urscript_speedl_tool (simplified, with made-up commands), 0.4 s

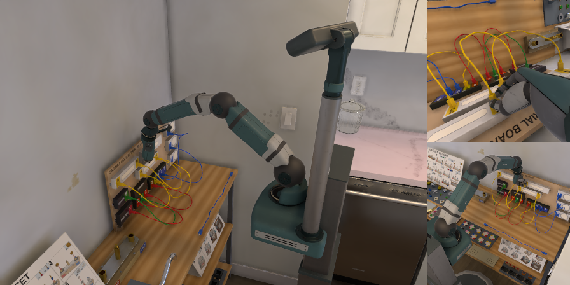R -309 845 1467, -28 66 70, -6 71 -70, 0, tips 18 36 123, 18 57 125, 7 45 63. Camera 1940, 0 47 89, 100 0 0

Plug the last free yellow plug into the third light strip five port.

speedl(in_tool([-0.007, -0.001, 0.002, 0.00, 0.00, 0.00]), a=5)
rq_move(255)
set_thumb([0.000, 0.000, 0.000])
set_index([0.000, 0.000, 0.000])
set_middle([0.000, 0.000, 0.000])
